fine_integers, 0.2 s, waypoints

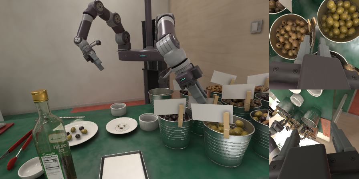R 456 -45 270, -3 73 -68, -61 -55 -57, 72. L 515 568 175, -23 48 -85, 97 14 -19, 22. Camera 1052 690 376, -75 -60 -29, -61 79 -7
45621,-4528,26993,-22283,7423,3566,7249,51526,56808,17478,-17634,-19254,-2775,2154

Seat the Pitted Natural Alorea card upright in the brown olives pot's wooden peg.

45653,-4563,26978,-22281,7419,3570,7249,51544,56827,17427,-17608,-19187,-2690,0
